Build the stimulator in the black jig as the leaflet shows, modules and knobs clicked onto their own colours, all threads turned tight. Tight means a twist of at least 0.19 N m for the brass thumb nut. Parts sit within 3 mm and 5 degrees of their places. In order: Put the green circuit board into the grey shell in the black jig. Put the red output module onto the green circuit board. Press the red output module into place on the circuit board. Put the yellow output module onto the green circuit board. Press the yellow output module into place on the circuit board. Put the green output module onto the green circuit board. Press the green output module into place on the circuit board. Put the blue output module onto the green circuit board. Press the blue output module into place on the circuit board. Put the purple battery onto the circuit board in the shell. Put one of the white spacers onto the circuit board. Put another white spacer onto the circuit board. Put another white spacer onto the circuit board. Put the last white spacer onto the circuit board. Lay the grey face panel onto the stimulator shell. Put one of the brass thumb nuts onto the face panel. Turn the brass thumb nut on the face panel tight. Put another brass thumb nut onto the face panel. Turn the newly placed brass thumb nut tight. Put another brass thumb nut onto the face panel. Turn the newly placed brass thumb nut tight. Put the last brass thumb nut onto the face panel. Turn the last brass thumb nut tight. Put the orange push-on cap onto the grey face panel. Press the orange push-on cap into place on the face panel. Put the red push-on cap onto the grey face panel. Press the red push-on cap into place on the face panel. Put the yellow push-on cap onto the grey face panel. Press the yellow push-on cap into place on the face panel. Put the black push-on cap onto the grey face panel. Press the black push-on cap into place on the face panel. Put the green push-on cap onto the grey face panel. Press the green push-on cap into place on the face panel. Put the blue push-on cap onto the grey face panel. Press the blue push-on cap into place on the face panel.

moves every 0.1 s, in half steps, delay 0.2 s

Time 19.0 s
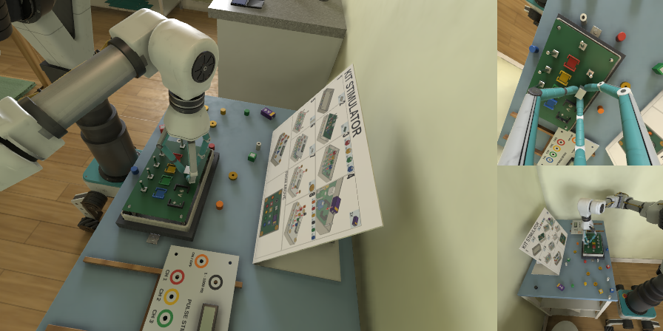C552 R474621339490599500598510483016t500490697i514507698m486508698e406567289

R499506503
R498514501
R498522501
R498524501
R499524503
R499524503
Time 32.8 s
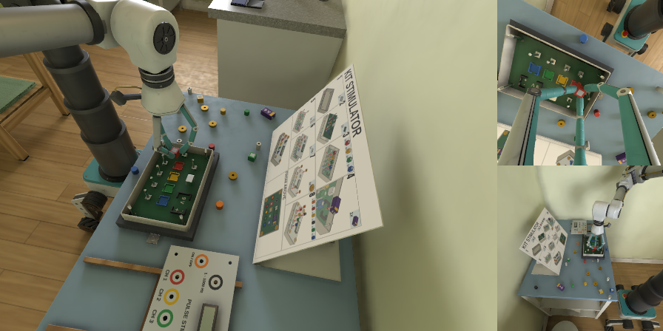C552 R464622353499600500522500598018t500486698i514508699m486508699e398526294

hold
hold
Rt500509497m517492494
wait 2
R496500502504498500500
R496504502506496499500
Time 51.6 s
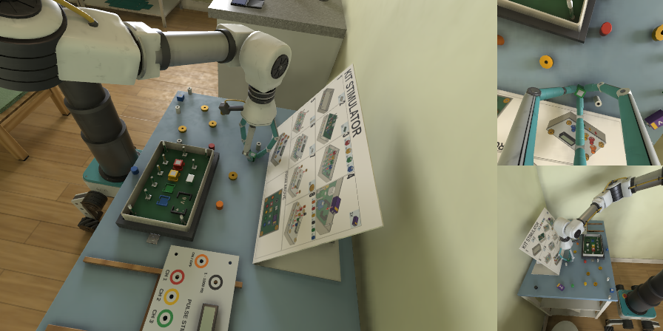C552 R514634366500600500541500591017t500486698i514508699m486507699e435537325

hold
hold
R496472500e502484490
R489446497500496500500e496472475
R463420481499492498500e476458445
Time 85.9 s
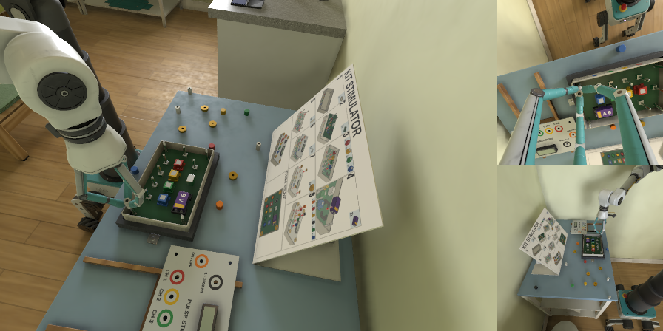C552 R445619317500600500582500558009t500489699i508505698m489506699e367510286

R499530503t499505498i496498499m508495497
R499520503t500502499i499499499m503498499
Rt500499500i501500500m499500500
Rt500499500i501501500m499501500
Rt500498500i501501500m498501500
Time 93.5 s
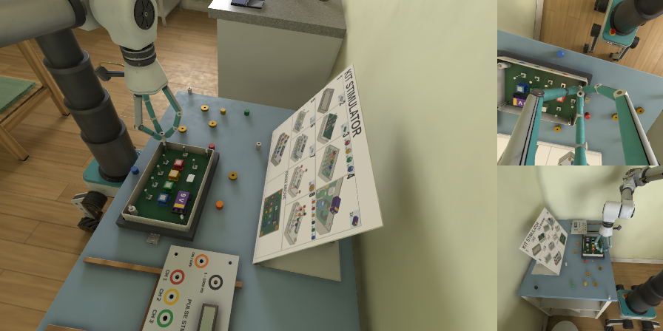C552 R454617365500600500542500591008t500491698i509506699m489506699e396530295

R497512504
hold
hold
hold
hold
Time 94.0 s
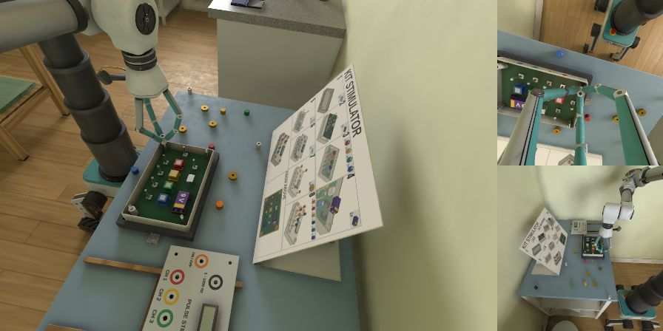C552 R454619365500600500542500591008t500491698i509506699m489506699e396531296

R498510501
R498520501
R498530501t499508497m515494494
R499530503t499506498i491495496m511495496
R499522503t500502500i497498499m504498499
Rt500499500i500501500m499500500
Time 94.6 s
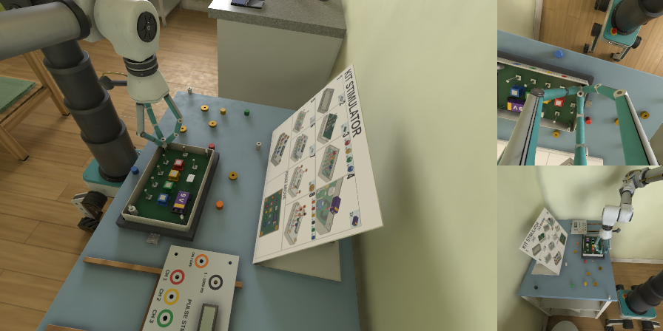C552 R453623365500600500542500591008t500491698i509506699m490507699e396533296

R499502503t500499500i501501500m499500500
Rt500498500i501501500m498501500
Rt500498500i502501500m498501500
Rt500496500i503502500m497502500
Rt500496500i504502500m498501500
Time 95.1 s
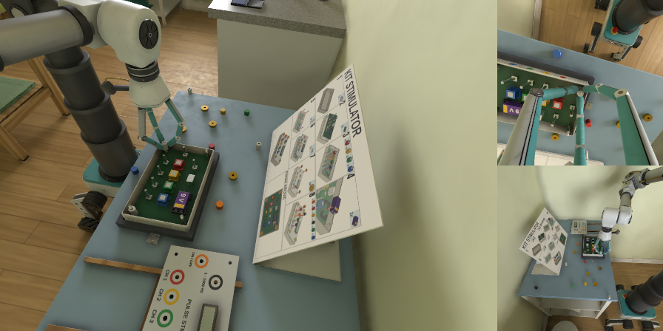C552 R454624365500600500542500591014t500488699i511507699m487508699e396534297

Rt500496500
Ri503501500
hold
Ri503501501
hold
Ri503501501
Ri504501501
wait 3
R497476508498498501500i505501502m499500500
R500458521498496501500t500499501i506501502e512486498
R506458562500494500500i502501501e541504517
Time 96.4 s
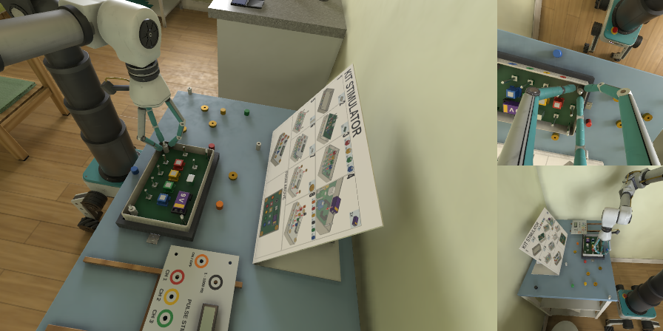C552 R454624365500600500542500591021t500483699i514509699m485509699e396534297

R510472608500490500500i498500499e571530544
R510488644500488500500m500501500e593552569
R512494659500486500500
R512496663500484500500
R512498663500484500500
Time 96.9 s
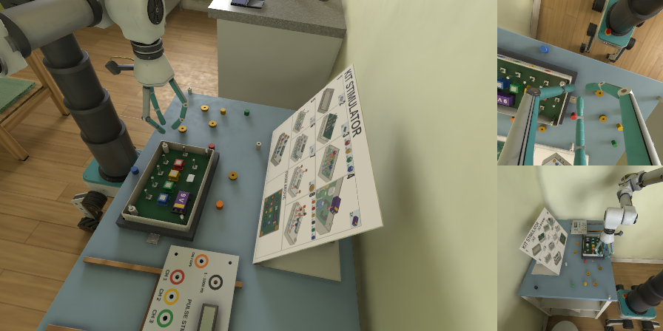C552 R455619382500600500536500593024t500482700i517510700m484509699e411540307

R513498665500482500500
R513498665499484498500
R512496663499484498500
R511500657500486500500
R509512633502488499500
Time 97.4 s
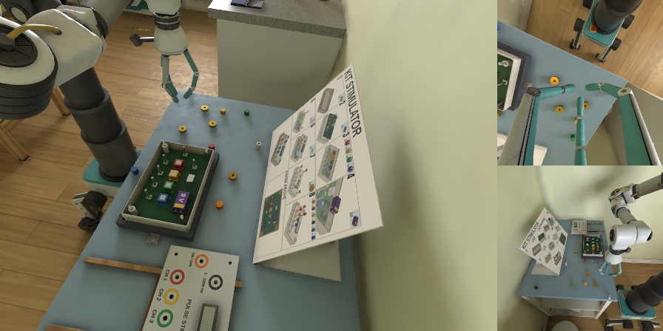C552 R458619416500600499525501597024t500482700i516509700m484509700e431551333

R507528603502490499500
R502540560e514514547
R500542530502494499500
R498530510
hold
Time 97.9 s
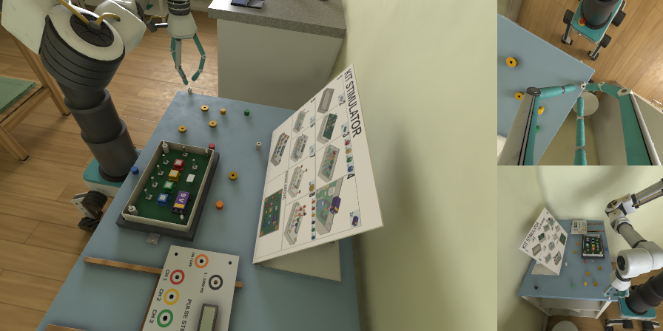C552 R460623438500600499518501598024t500482700i516510700m484509700e438555350

hold
R498500501
hold
hold
R497512504500492500500
R497524504500484500500
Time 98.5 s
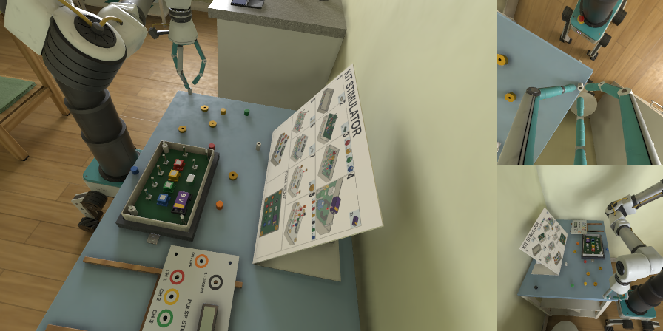C552 R460626439500600500516500599024t500482700i516510700m484509700e438555350

R497532504500484500500
R497532504
R499522503
R499512503499498498500
hold
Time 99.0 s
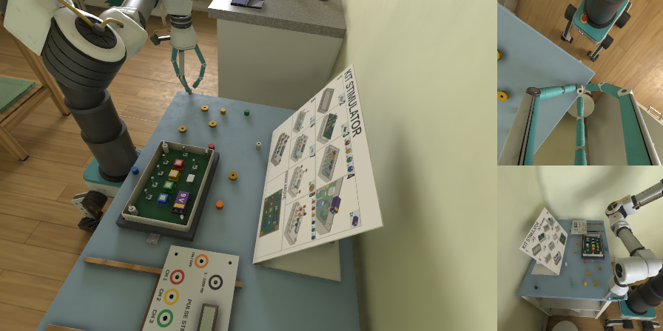C552 R459632439500600500509500600024t500482700i516510700m484509700e437556350

Rt500504500i498499500m502498500
Rt500506500i496497500m504497500
Rt500506500i496497500m504497500
Rt500504500i496498500m504498500
Ri495498500m504498500
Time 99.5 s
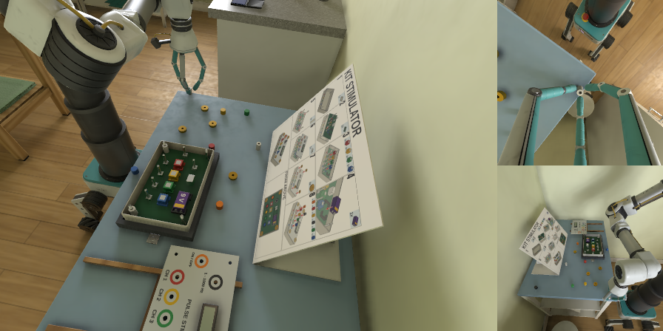C552 R460633439500600500508500600017t500487700i514508700m487507700e437557351

Rt500505498i494497498m505497498
R498498501t500509497i490494496m510494496
Rt500512495i487493494m514492494
Rt500510496
Rm514492494
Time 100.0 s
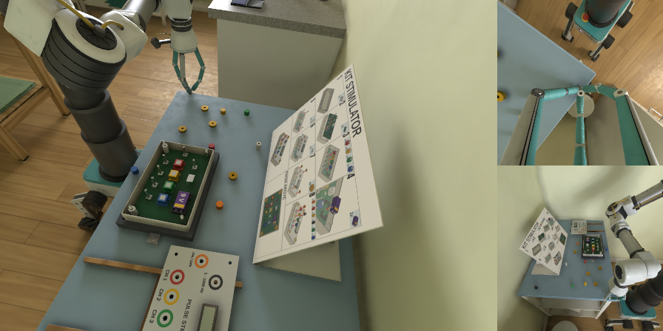C552 R460633439500600500508500600009t500491699i510506699m490506699e437557351

hold
hold
R498476501
R501452497500498500500
R508422476500496500500
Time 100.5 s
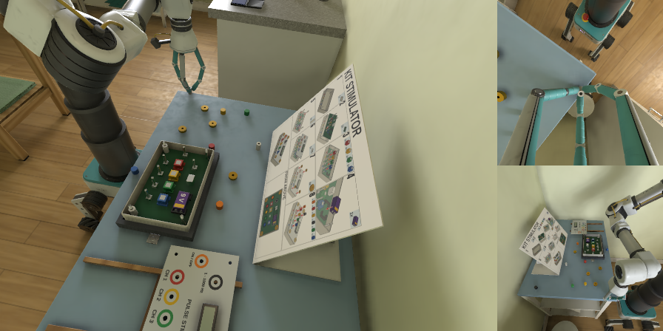C552 R459632439500600500508500600008t500492698i510506699m490506699e437556350

R515406447500494500500
R525416410498494501500
R531438384498492501500
R537466365498490501500
R540482357500490500500
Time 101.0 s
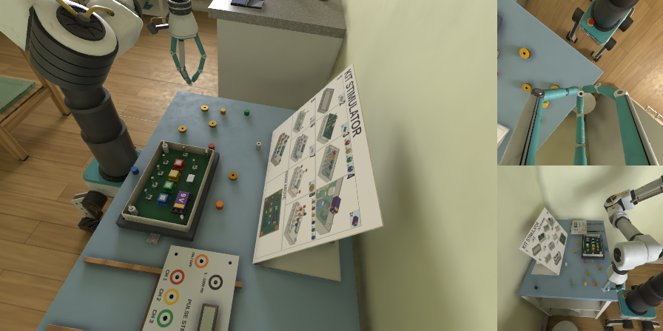C552 R463617426500600500505500600008t500492698i510506699m490506699e438548339

R541492354500490500500
R541496354500490500500
R541498354498490501500
R542498353498492501500
R542498356498492501500t500508497i488495495e443448426
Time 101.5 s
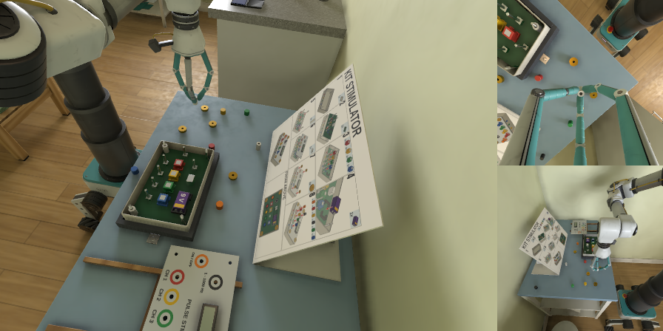C552 R472615396500600500497500600008t500492698i510506699m490506699e427538317

R539498360499492498500
R535498373499494498500
R529500392499496498500
R523502420
R516506444498498501500
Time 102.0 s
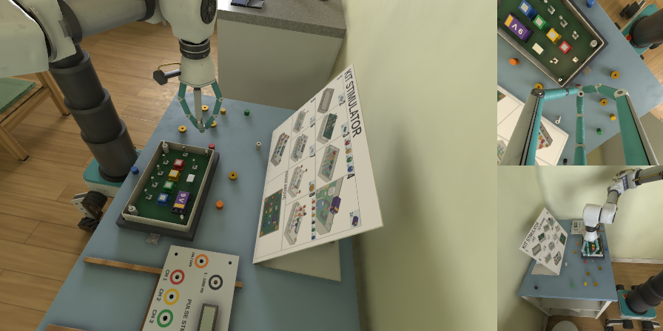C552 R480615368500600500492500600008t500491698i509506699m490506699e416529304

R509504470
hold
hold
R498498501499500498500t500508498m515492494
hold
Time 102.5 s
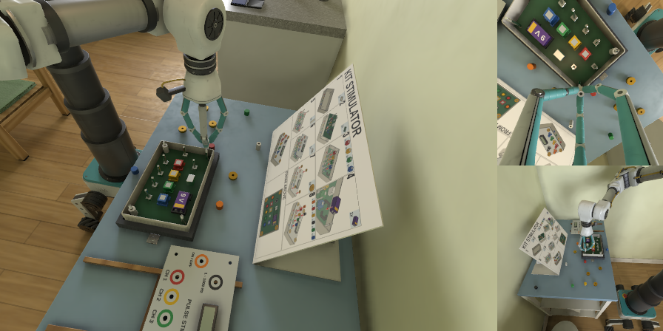C552 R483616360500600500491500600008t500491698i509506699m490506699e414528302

hold
hold
hold
R497500499501500502500
R496502497
R496502497503500501500
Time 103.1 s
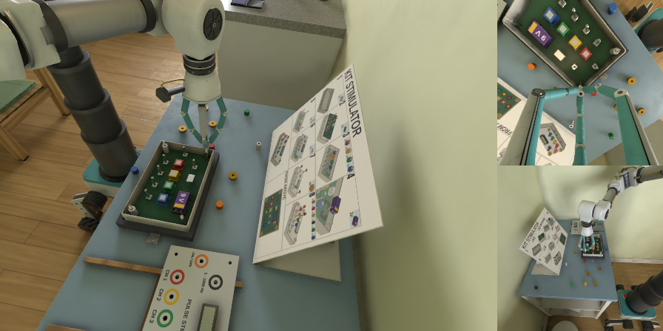C552 R483616360500600499491501600008t500491699i509506699m490506699e414528302

R497504499
R498508501
R498512501t499508497m516493493
hold
R497504504
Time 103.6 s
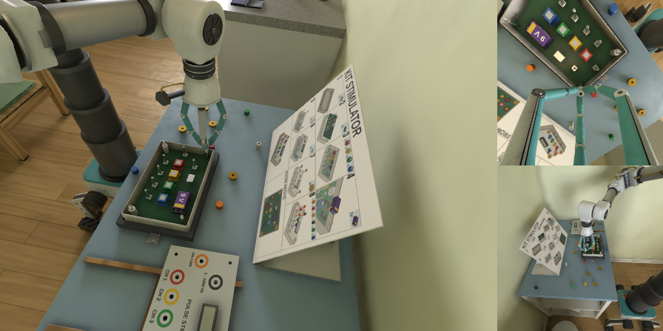C552 R482618359500600501491499600008t500491699i509506699m490506699e413528302

R497500504
hold
hold
R497508504
R497520504
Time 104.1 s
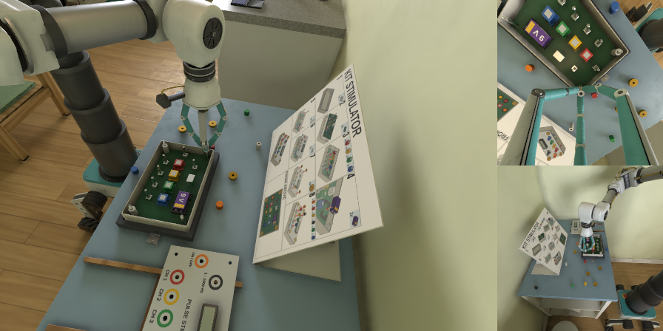C552 R482619359500600501491499600008t500491699i510506699m490506699e413529302

R497530504
R499532503t500506498i491496497m511494496
R498522501t500502499i497499499m504498499
Rt500499500i501500500m500501500
Ri501501500m499501500
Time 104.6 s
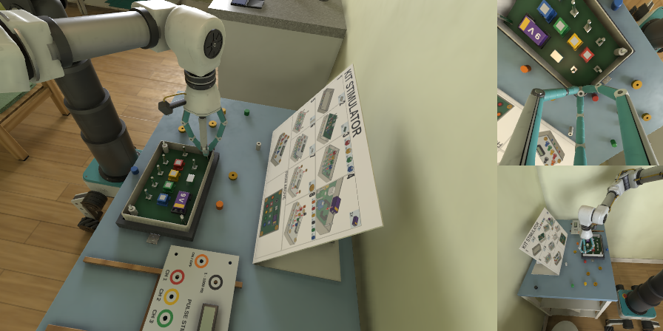C552 R482624359499600501491499600009t500491699i510506699m490506699e413531303

Rt500498500i501501500m499501500
Rt500498500i502501500m498501500
Rt500494500i504502500m496502500
Rt500494500
hold
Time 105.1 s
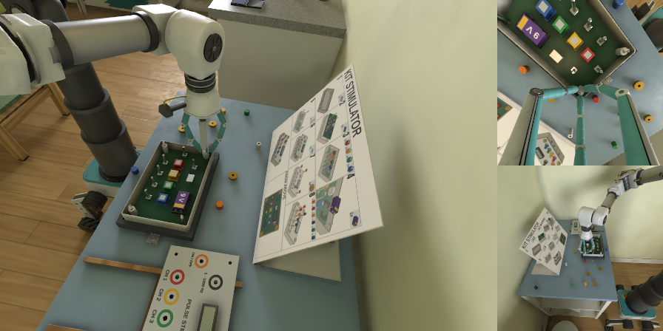C552 R482625359500600501491499600016t500487699i513508699m488508699e413531303

Rm496501500
Rm496501501
Rm496501501
R499496503m496501501
Rm495501501
hold
R499498503t500499501m495501502
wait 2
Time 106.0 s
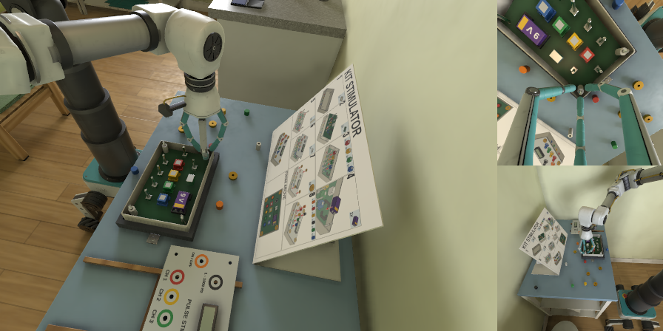C552 R482624359500600501491499600024t500483699i515509699m483509699e413531303

hold
R515488510
R535478520500498500500
R573476536500488500500m499501500
R606480550498476501500m503499499
R627490562498466501500e607498584
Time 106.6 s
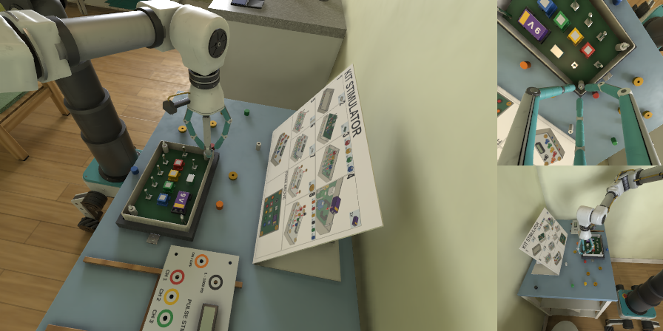C552 R487622362500600501489499599026t500482700i515509699m481510701e417531306

R635496567499462498500
R622506560499468498500
R604514551499478498500
R573524536499488498500
R543530522
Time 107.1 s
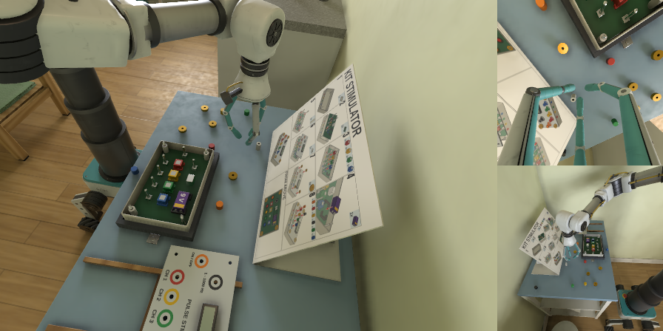C552 R513622374499600500468499595024t500482700i515509699m483509700e438531325

R519522510
R505512504
hold
hold
hold
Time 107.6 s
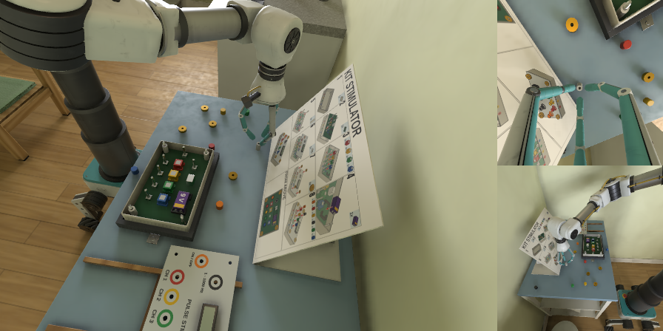C552 R519627376499600500465500594024t500482700i515509699m483509700e442533331

R498506501500480500500
R498516501499464498500
R498528501499466498500
R498532501t500504500i498499501m503499500
R499524503500492500500t500506500i497498501m505497500
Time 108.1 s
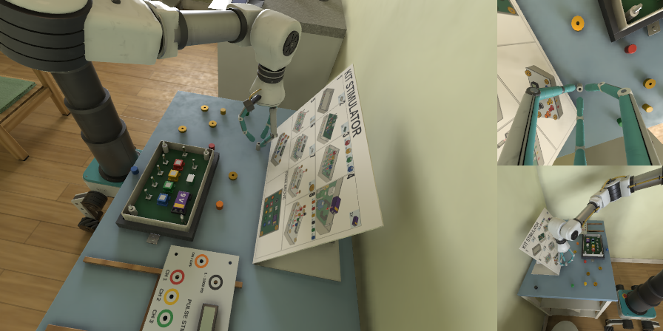C552 R519629376500600500453500588024t500482700i515509699m483509700e442534331

R497512504t500506500i496498500
Rt500505500i495497500m505497500
Rt500504499i496497499m504498499
Rt500507498i491495497m509495497
R498498501t500511495i486492494m514492494
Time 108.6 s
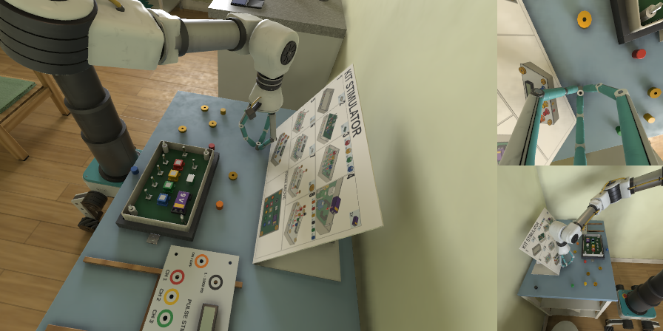C552 R519632376500600500449500586011t500489700i511506700m489506700e441535332

hold
Rt500510496m514492494
Rt500509497m514491494
Ri487493495
hold
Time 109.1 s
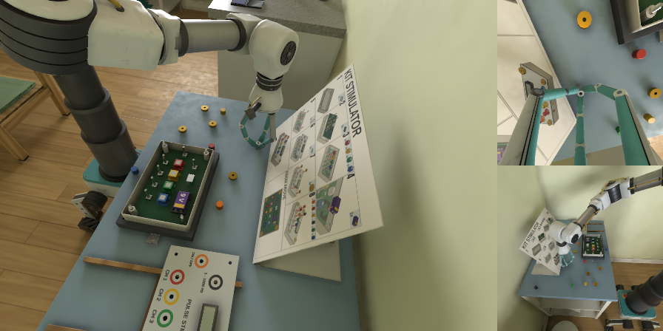C552 R519633376500600500450500586008t500491698i509505699m490506699e441535332

hold
R498472501
R494444497
R478414471500498500500e483456446
R457402444500496500500
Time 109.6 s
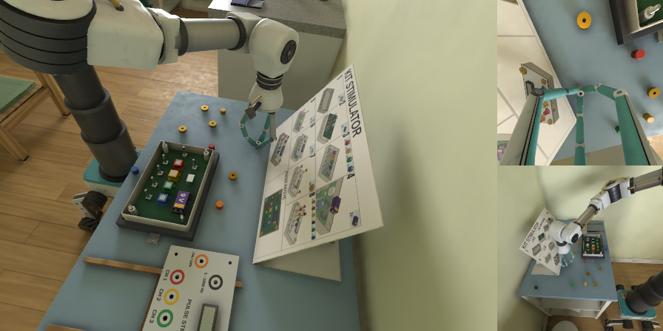C552 R519629376500600500450500586008t500491698i509505699m490506699e441534331

R433416407500496500500i486494495
R417442386500496500500
R406470369501494502500
R402486366501494502500
R401494364501494502500
